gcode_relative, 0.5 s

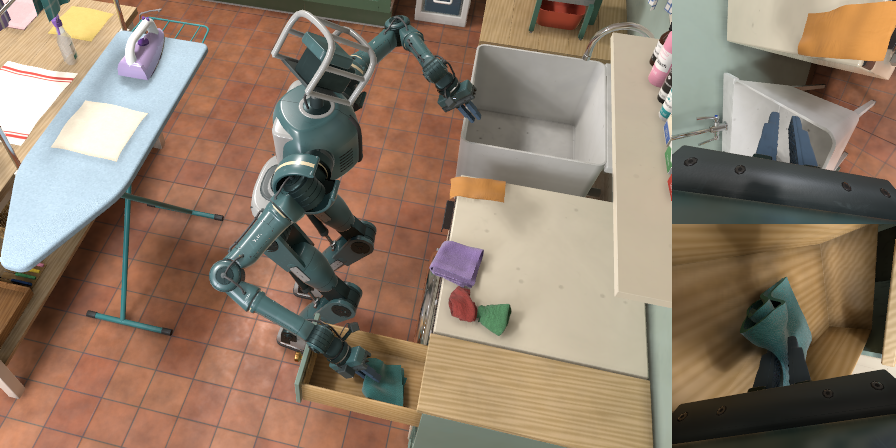R 329 -561 755, 74 -5 -67, 66 -4 75, 11. L 475 252 1029, 70 -3 -72, -72 2 -70, 14. Base. Camera 399 -1351 2458, -14 60 -79, 97 23 0

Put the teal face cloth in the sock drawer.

T1 G91 G1 X-0.9 Y-0.1 Z0.0 A-0.2 B-0.2 C0.2 S33.8
